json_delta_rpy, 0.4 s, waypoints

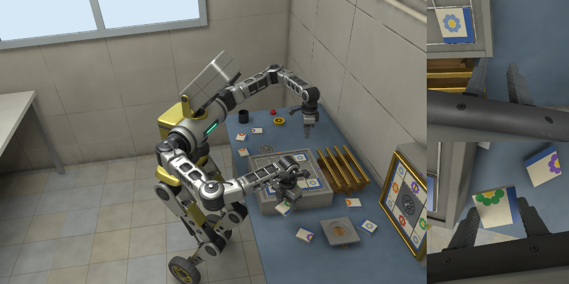R 503 -100 109, 0 0 -100, 95 -32 0, 55. L 428 317 162, 0 0 -100, -41 91 0, 28. Base. Camera 828 -993 1161, -46 64 -61, 84 53 -8

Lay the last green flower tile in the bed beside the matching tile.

{"right": {"position": {"x": -28.7, "y": 75.8, "z": 9.9}, "rotation": {"roll": 0.3, "pitch": 0.1, "yaw": -21.8}, "grip": 0.41}, "left": {"position": {"x": -0.1, "y": 0.0, "z": 0.0}}}
